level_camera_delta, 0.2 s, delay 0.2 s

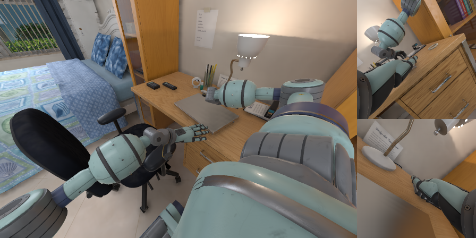R 326 442 598, 40 92 3, 83 -37 41, 0, tips 65 95 80, 23 80 105, 4 85 111, -13 79 106. L 67 467 355, 32 93 19, -80 37 -48, 28, tips 56 -104 74, 26 -140 101, 4 -154 102, -18 -145 97. Camera 1208, 1 65 76, 100 -1 0

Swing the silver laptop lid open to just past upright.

R501504502500498500501i500500500m500500500r500500500 L501504500t500500500i501497496m501501500r500500500
